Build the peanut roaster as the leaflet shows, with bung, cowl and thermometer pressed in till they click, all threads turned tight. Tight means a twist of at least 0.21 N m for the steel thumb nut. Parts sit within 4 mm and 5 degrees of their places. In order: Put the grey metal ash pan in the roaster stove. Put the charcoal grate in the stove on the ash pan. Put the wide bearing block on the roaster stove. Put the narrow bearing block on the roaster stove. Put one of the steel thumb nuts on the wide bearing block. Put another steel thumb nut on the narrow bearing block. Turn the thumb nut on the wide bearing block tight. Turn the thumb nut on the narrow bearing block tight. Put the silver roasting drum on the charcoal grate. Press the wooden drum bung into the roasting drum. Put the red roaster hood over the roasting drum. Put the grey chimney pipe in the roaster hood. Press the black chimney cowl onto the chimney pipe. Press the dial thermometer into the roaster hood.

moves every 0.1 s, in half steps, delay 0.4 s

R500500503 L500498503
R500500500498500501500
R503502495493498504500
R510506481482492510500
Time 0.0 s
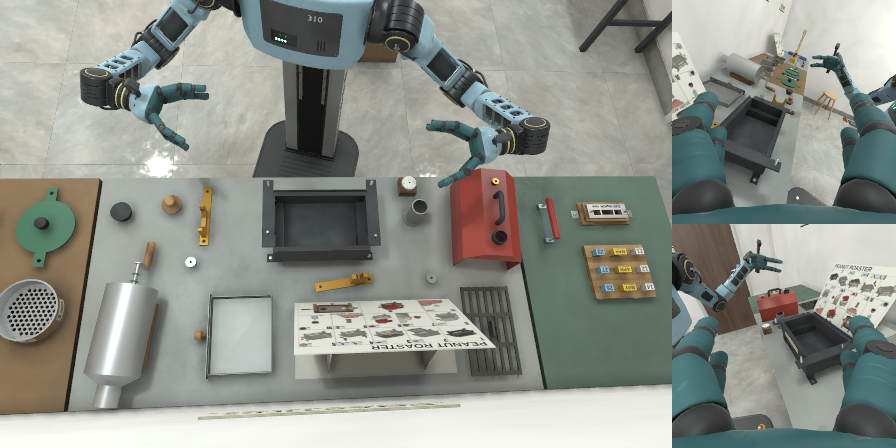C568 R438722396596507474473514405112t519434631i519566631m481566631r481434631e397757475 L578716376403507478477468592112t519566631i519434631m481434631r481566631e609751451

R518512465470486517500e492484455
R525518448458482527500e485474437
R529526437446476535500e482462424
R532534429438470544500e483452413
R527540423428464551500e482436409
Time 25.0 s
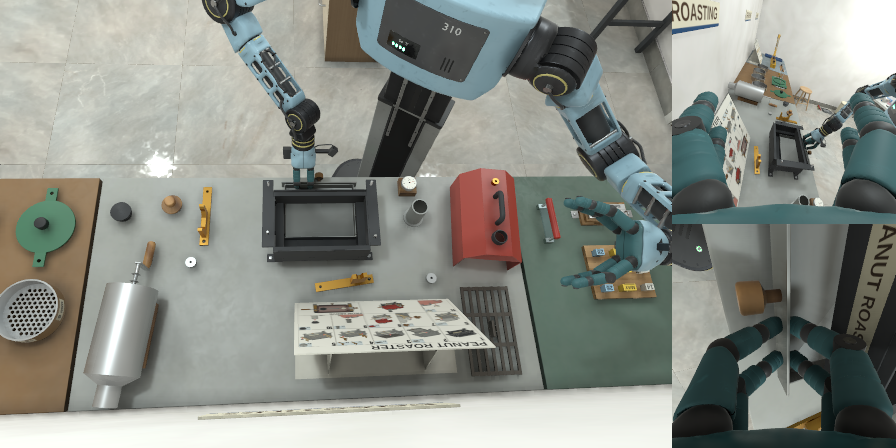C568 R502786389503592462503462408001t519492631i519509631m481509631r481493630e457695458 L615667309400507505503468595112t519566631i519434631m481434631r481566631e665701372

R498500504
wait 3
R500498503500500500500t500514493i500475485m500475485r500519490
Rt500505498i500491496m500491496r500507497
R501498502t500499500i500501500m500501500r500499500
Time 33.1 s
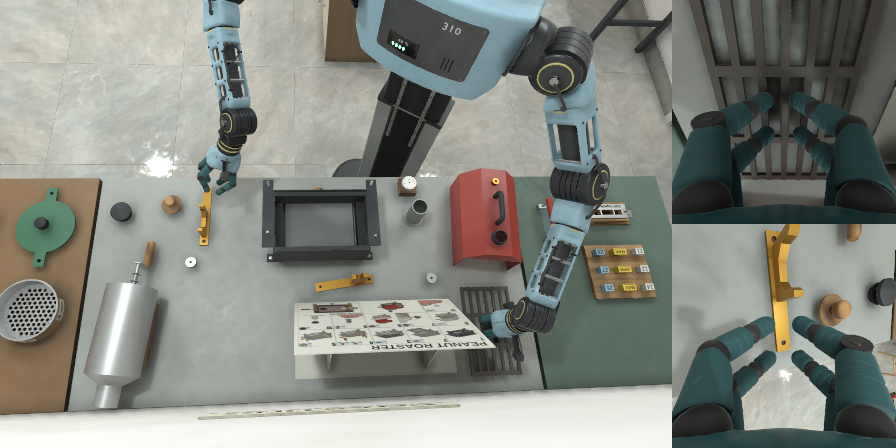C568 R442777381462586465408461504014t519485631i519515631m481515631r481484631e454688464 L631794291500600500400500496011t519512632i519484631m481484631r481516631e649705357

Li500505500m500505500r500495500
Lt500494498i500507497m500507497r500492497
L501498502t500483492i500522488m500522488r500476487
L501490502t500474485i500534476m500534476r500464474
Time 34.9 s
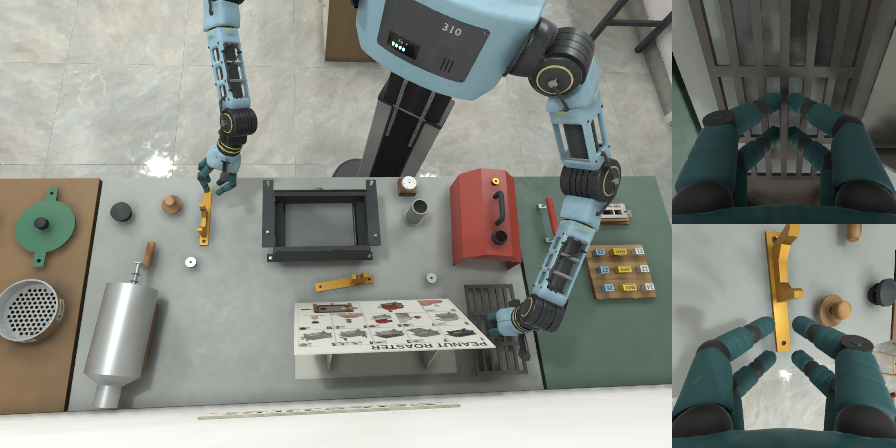C568 R442777380462586465408461504014t519485631i519515631m481515631r481484631e454688464 L631787291500600500400500496001t519509630i519491631m481492631r481509631e654703358

L506362545e572426518
L498354551
L486354558
L467366566
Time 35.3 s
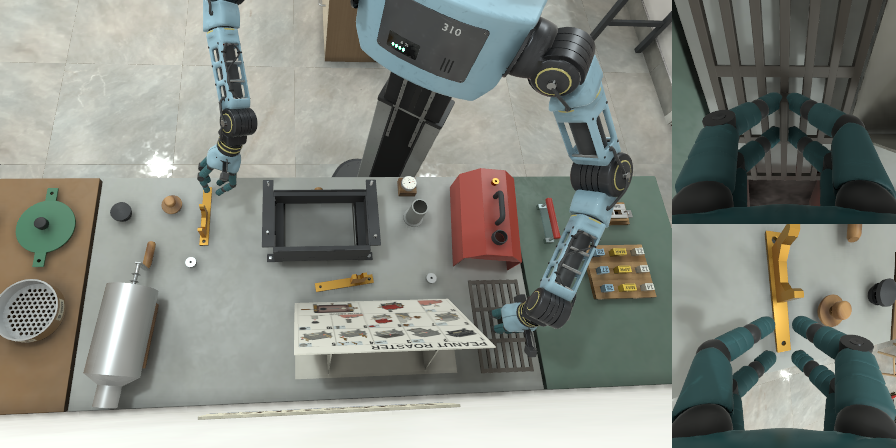C568 R442777380462586465408461504014t519485631i519515631m481515631r481484631e454688464 L632775294500600499400500496001t519509630i519491631m481492631r481509631e663696362

L449382576
L425408582503504500500
L405436586502510499500
L387470583502522499500
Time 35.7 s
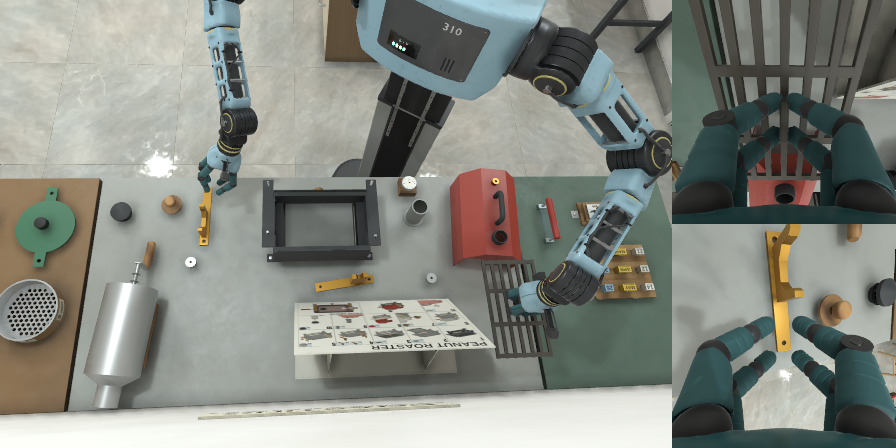C568 R442777380462585465408461504014t519485631i519515631m481515631r481484631e454688464 L631750302500600499400500496001t519509630i519491631m481492631r481509631e674684367

L376498579503534500500
L371520573503548500500e444544442
L366532567501556502500
L360538563501562502500
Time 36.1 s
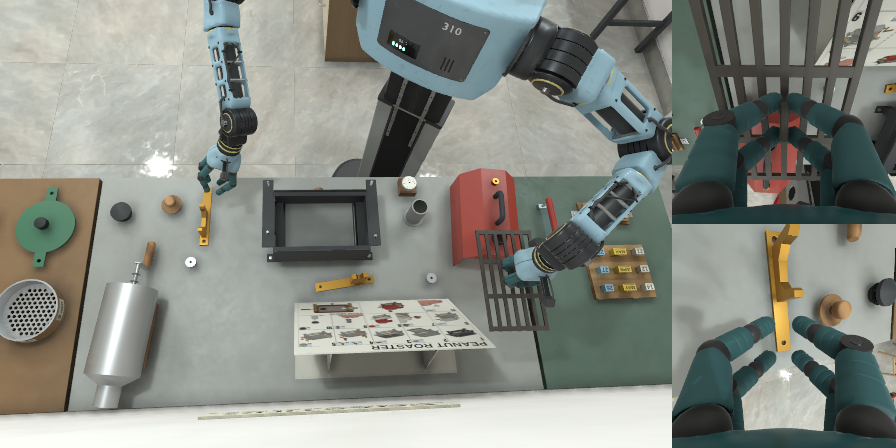C568 R442777381462585465408461504014t519485631i519515631m481515631r481484631e454688464 L617735316501600499400501500001t519509630i519491631m481492631r481509631e674682365

L358540560501564502500
L358540557500566503500
L357540556500566503500
L356536554500566503500t500476486i500536472m500536472
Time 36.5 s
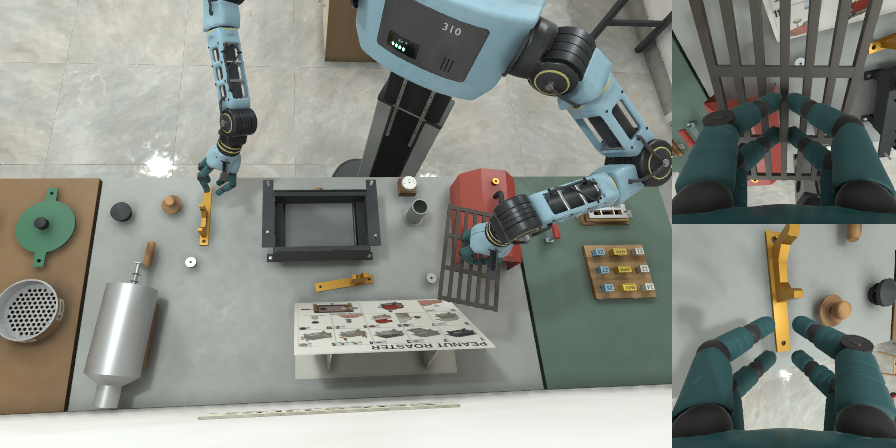C568 R442777380462586465408461504014t519485631i519515631m481515631r481484631e454688464 L595740328501600500404502528001t519509630i519492631m481492631r481509631e662693356

L354532553500564503500
L356526552500564503500
L356520552500564503500
L356514552500564503500e363498491
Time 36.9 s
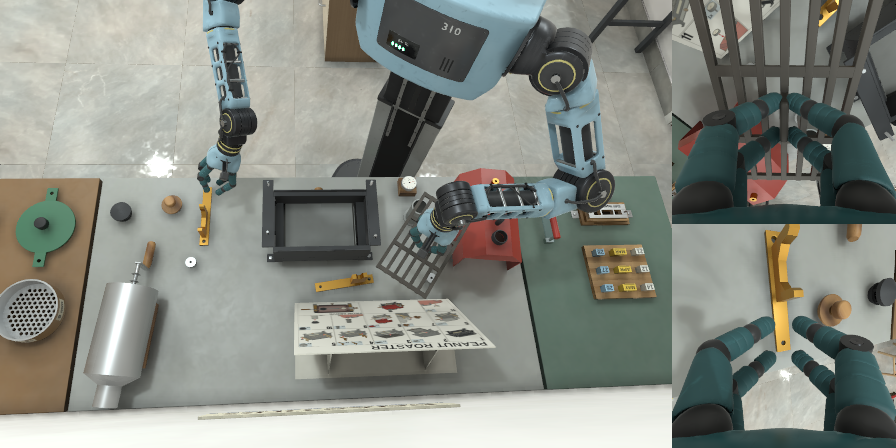C568 R441777381462586465408461504014t519485631i519515631m481515631r481484631e454688464 L570748337502600500422501563001t519509630i519492631m481492631r481509631e640707352

L357512550500562503500e364488496
L369510546500558503500e375480502
L384510541500552503500
L411512534500540503500
